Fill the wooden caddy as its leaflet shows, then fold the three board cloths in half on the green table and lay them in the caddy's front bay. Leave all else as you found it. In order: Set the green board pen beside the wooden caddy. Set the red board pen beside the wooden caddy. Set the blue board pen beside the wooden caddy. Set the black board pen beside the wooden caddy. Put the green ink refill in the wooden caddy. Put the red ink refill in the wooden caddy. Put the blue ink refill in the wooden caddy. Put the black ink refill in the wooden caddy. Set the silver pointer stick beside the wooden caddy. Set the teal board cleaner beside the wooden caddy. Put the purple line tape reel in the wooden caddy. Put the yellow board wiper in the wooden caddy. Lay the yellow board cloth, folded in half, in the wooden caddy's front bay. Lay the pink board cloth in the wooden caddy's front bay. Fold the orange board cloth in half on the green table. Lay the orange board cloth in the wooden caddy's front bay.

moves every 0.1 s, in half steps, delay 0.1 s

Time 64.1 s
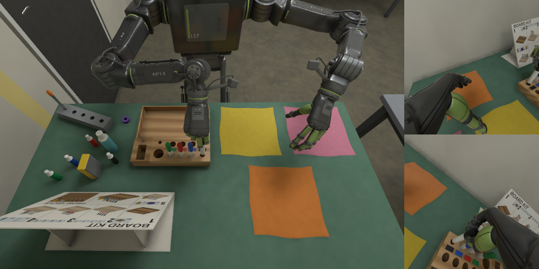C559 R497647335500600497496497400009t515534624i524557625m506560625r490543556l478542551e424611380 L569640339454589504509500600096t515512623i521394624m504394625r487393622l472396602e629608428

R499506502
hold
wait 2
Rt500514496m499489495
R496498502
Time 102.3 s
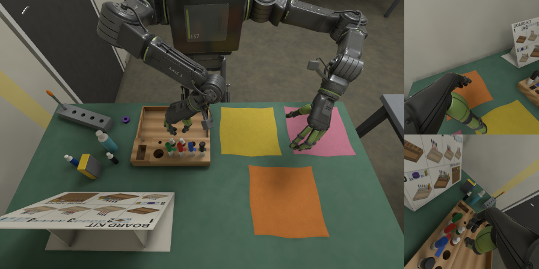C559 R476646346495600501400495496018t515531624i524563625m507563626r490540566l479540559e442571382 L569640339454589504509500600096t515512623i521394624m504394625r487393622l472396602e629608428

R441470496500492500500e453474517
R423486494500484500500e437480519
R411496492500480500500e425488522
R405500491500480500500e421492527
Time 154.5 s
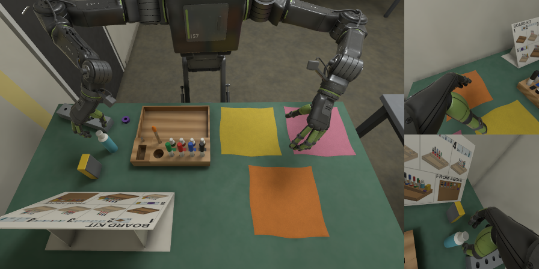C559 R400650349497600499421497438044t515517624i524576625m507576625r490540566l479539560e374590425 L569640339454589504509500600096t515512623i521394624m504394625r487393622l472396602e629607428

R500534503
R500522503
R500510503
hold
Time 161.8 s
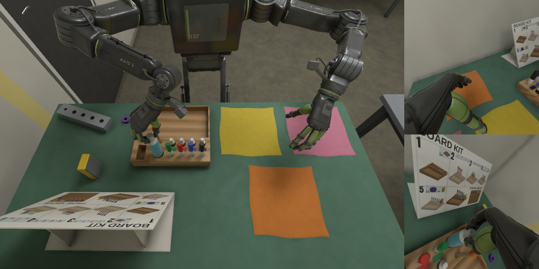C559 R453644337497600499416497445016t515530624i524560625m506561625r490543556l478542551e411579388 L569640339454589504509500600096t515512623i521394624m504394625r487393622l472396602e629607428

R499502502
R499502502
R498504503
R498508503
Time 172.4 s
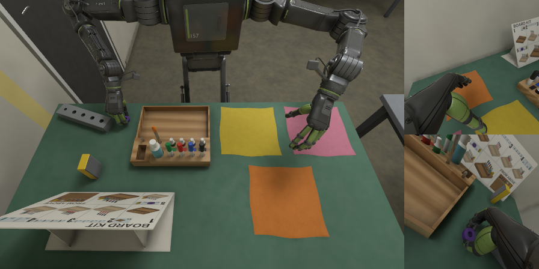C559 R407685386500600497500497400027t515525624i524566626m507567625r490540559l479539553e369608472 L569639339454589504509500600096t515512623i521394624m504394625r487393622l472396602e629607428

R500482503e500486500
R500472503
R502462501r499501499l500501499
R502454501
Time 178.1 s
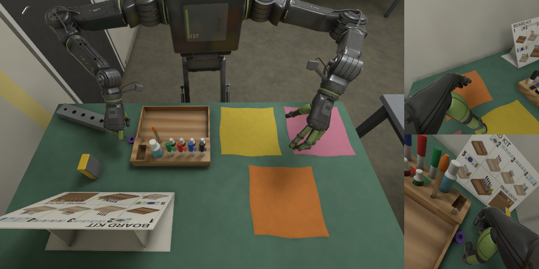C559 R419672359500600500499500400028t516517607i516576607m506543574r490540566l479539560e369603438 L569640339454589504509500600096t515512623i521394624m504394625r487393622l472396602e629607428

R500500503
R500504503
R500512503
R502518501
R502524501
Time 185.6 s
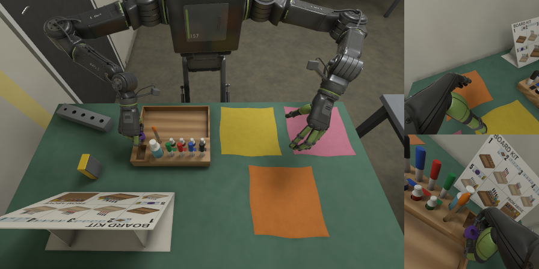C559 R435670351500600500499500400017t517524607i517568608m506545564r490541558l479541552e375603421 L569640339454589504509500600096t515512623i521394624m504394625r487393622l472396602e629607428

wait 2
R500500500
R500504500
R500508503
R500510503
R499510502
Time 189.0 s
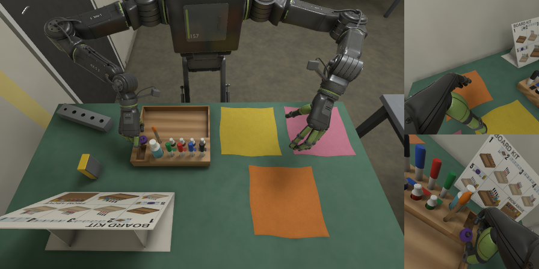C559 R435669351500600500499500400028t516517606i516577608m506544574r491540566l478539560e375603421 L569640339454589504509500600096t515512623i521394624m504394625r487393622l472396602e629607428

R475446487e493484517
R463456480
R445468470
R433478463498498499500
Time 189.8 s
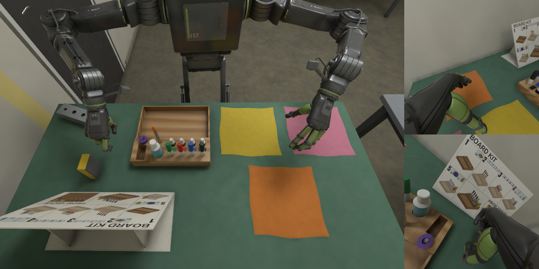C559 R414655339500600500500500400028t516517606i516577608m506544575r491540566l478539560e372599427 L569640339454589504509500600096t515512623i521394624m504394625r487393622l472396602e629607428

R423492456
R426492459499498502500
R434494465e507494483 Le502500501
R448496472
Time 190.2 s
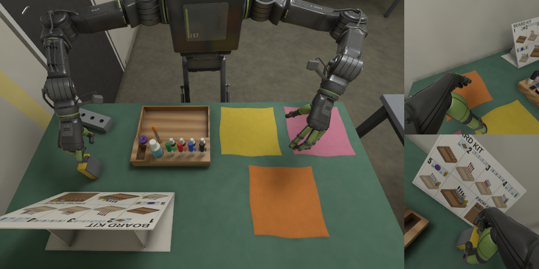C559 R395654327500600499501499400028t516517606i516577608m506544575r491540566l478539560e373599424 L569640339454589504509500600096t515512623i521394624m504394625r487393622l472396602e629607428

R469498485497500500500
R489502495
hold
R502500501
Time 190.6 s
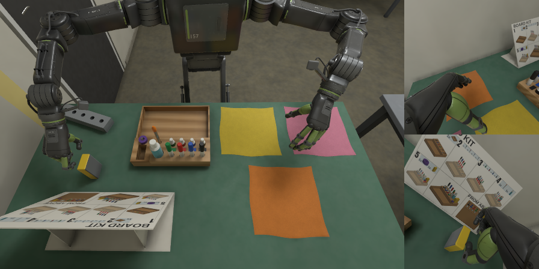C559 R389654324500600498501498400028t516517606i516577608m506544575r491540566l478539560e374599423 L569639339454589504509500600096t515512623i521394624m504394625r487393622l472396602e629607428

hold
hold
hold
Rt501498504i500503506m500500504
Rt503491512i501512514m499505522
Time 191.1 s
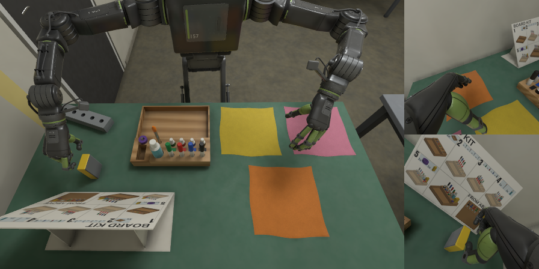C559 R389655324500600498501498400028t516517607i516577608m506544575r491540566l478539560e374599423 L569639339454589504509500600096t515512623i521394624m504394625r487393622l472396602e629607428

Rt500482516i503522515m498528543
Rt496476512i505522509m497551543
Rt498481505i505512504m499548527
Rt499490500i505503501m503537507
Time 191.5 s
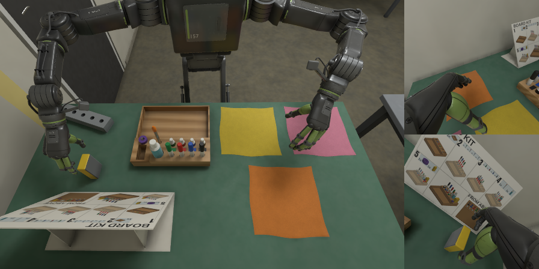C559 R389655324500600498501498400089t515492624i520603625m504588625r491540566l478539560e374599423 L569640339454589504509500600096t515512623i521394624m504394625r487393622l472396602e629607428

Rt500496499i503503500m503518500
hold
hold
hold
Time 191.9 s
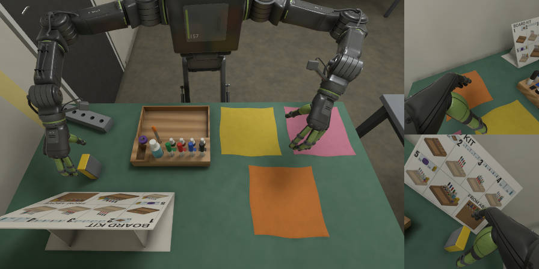C559 R389655324500600498501498400096t515488623i523606624m506606625r491540566l478539560e374599423 L569639339454589504509500600096t515512623i521394624m504394625r487393622l472396602e629607428

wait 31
R502500504t500506501i500495501m500496500
R502506504t500515501i500485501m500488500
R500514503i500486501m500488500
R502520501t500505500i500496500m500489500
R502526501t500502500i500498500m500495500
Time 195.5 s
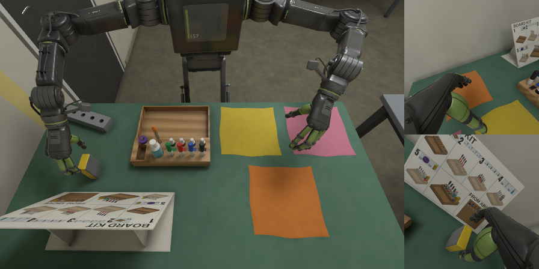C559 R389657324500600498501498400076t515502624i523592626m506594625r491540566l478539560e374600423 L569639339454589504509500600096t515512623i521394624m504394625r487393622l472396602e629607428

R500528503t500501500m500497500
R500528503
R500524503
R500516503
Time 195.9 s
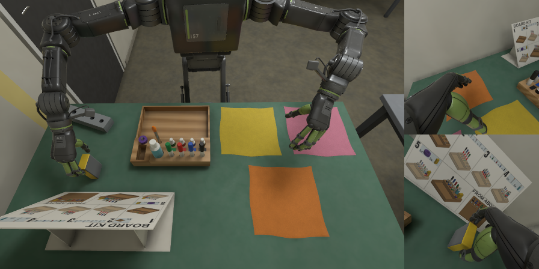C559 R389664324500600498502498400073t515503624i523591626m506590625r491540566l478539560e374601423 L569640339454589504509500600096t515512623i521394624m504394625r487393622l472396602e629607428

R500508503
hold
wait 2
Rt500506500i500496500m500495500
hold
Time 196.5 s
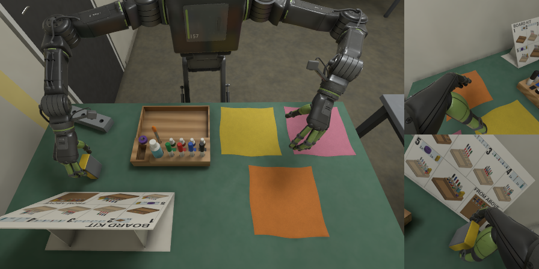C559 R389666324500600498501498400073t515503624i523591626m506590625r491540566l478539560e374602422 L569639339454589504509500600096t515512623i521394624m504394625r487393622l472396602e629607428

Rt500505500i500496500m500495500
Rt500505500i501496500m500495500
Rt500505500i501496500m500495500
Rt499500500i500496500m500499500
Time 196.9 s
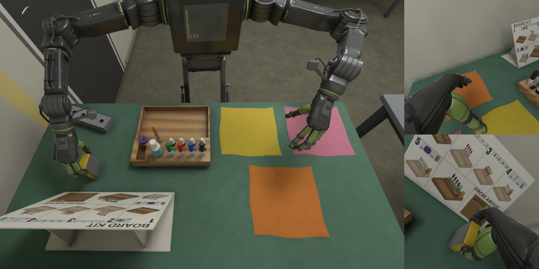C559 R389666324500600498501498400060t515509624i524585626m506584625r491540566l478539560e374602422 L569640339454589504509500600096t515512623i521394624m504394625r487393622l472396602e629607428

Rt500501500i499500500
Rt500508500i499498500m500496500r500500499l501500499
Rt501516499i500495500m500493499r500500497l501500497
Rt501519498i500492499m500491498
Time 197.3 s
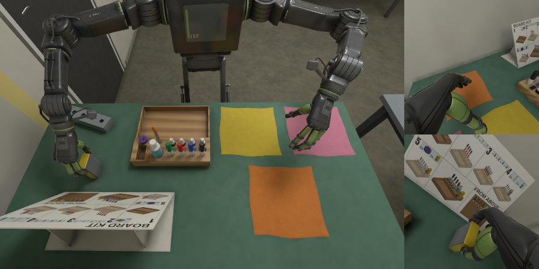C559 R389666324500600498501498400059t515509624i523584626m506584625r491540566l479539560e374602422 L569640339454589504509500600096t515512623i521394624m504394625r487393622l472396602e629607428

Rr500500497l501500497
Rt501518498i499491499m500490498r500500497l501500497
hold
Rr499500497l500500498
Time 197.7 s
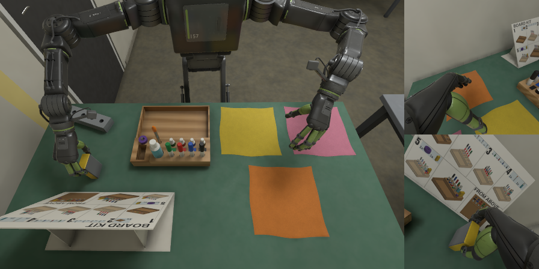C559 R389666324500600498501498400057t515511624i524584625m507583625r491540562l480539556e374602422 L569640339454589504509500600096t515512623i521394624m504394625r487393622l472396602e629607428

Rr499500497l500500498
R502494501
R502488501r500501498l500501498
R502478501
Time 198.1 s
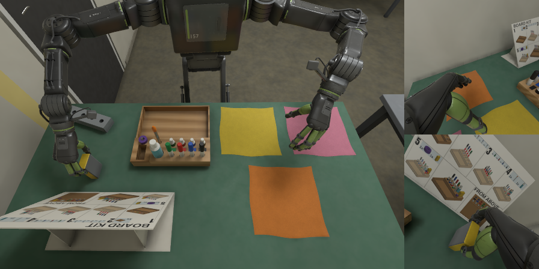C559 R389666324500600498501498400057t515511624i523583625m507583625r490540558l479539553e374602422 L569640339454589504509500600096t515512623i521394624m504394625r487393622l472396602e629607428

R500466503
R500454503
R502446501i500491500r500501499l500501499
R506442502
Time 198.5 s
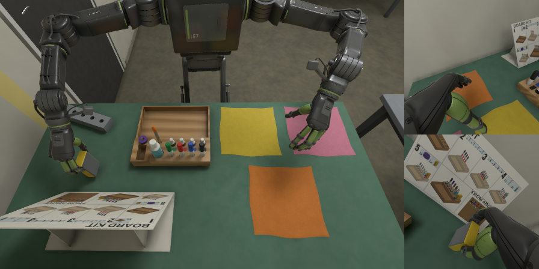C559 R389659324500600498501498400057t515511624i523583625m507583625r490541557l479540552e374601423 L569639339454589504509500600096t515512623i521394624m504394625r487393622l472396602e629607428

R512444504e501482498
R521448508r499502499e501480498
R535456513
R549468518
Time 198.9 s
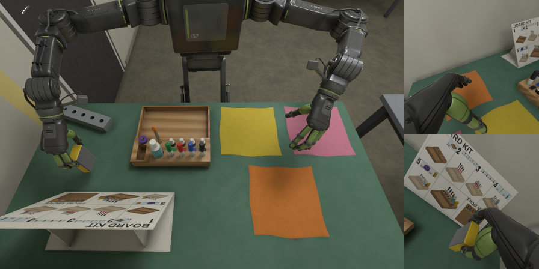C559 R392647325500600498501498400057t515511624i524583625m507583625r490542556l478541551e373597424 L569639339454589504509500600096t515512623i521394624m504394625r487393622l472396602e629607428

R564480521
R572490523
R574496524
R574498524
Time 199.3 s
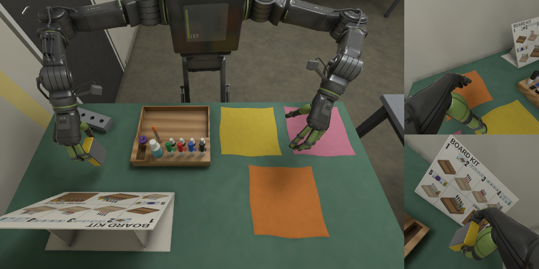C559 R405643329500600498501498400057t515511624i524583625m507583625r490543556l478541551e373596424 L569639339454589504509500600096t515512623i521394624m504394625r487393622l472396602e629607428

R576498525
R576498525
R574498524e512486477
R568500522e514486473
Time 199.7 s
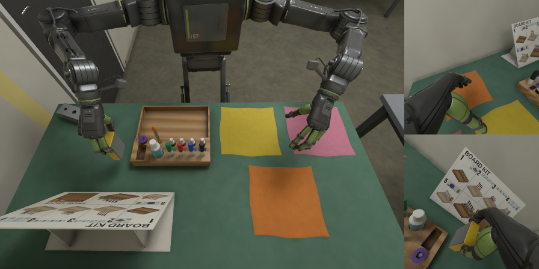C559 R421643334500600498501498400057t515511624i524583625m507583625r490543556l478541551e375596422 L569640339454589504509500600096t515512623i521394624m504394625r487393622l472396602e629607428

R557502520
R543510516
R525518510
R511520505
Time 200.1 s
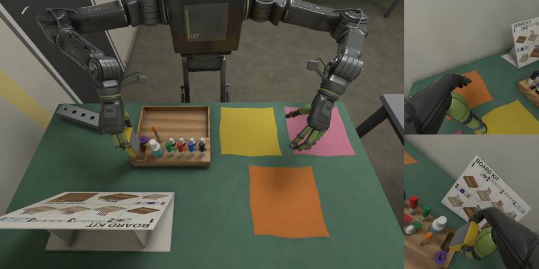C559 R434644338500600498501498400057t515511624i524583625m507583625r490543556l478541551e377594417 L569640339454589504509500600096t515512623i521394624m504394625r487393622l472396602e629607428

R503514502
R500506503
hold
hold
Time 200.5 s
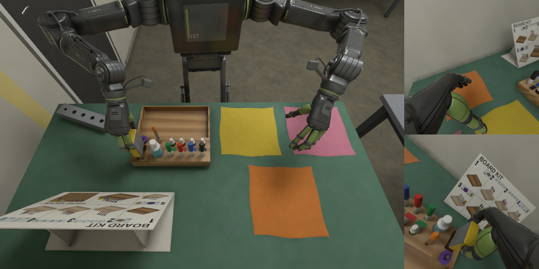C559 R435648339500600498501498400057t515511624i524583625m507583625r490543556l478541551e378595416 L569640339454589504509500600096t515512623i521394624m504394625r487393622l472396602e629607428

hold
R499500502
R499504502
R500508503
R500510503
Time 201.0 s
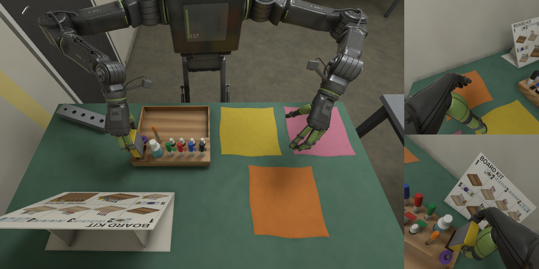C559 R435649339500600498501498400057t515511624i524583625m507583625r490543556l478541551e378596416 L569640339454589504509500600096t515512623i521394624m504394625r487393622l472396602e629607428

R502514501
R500518503
R500522503
R500522503
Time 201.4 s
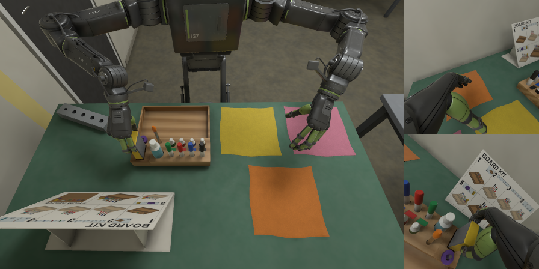C559 R436653339500600498501498400057t515511624i524583625m507583625r490543556l478541551e378597416 L569640339454589504509500600096t515512623i521394624m504394625r487393622l472396602e629607428

R499520502
R499522502
R499522502
R500520503
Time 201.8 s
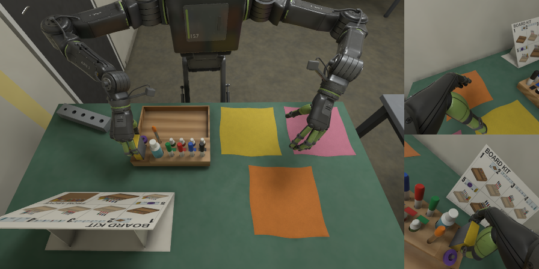C559 R435659339500600498501498400057t515511624i524583625m507583625r490543556l478541551e378599415 L569640339454589504509500600096t515512623i521394624m504394625r487393622l472396602e629607428

R502516501
R502512501
R499508502
R499504502
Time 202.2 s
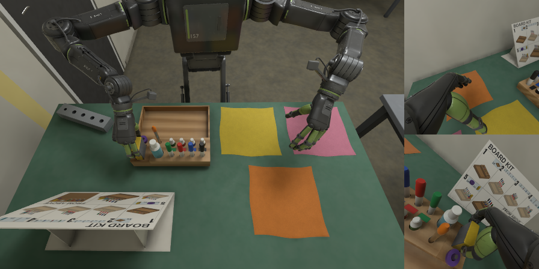C559 R436662339500600498501498400057t515511624i524583625m507583625r490543556l478541551e378600415 L569640339454589504509500600096t515512623i521394624m504394625r487393622l472396602e629607428

hold
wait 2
Rt501509500i500496500m499495500
Rt499500500i500499500m500499500
Rt500498500i500502500m500502500
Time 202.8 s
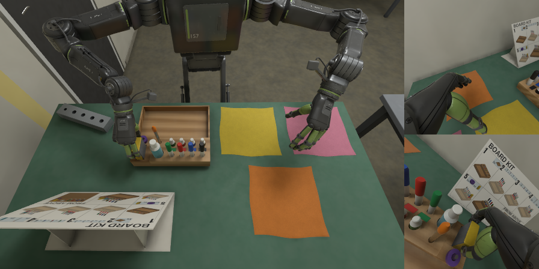C559 R436663339500600498501498400057t515511624i524583626m507583625r490543556l478541551e378601415 L569640339454589504509500600096t515512623i521394624m504394625r487393622l472396602e629607428

Rt500496500i500504500m500504500
Rt500492500i500509500m500509500r500499502l500499502
Rt500493500i500506500m500507500r501497503l501497503
Rt500496500m500504500r500498506l501498505
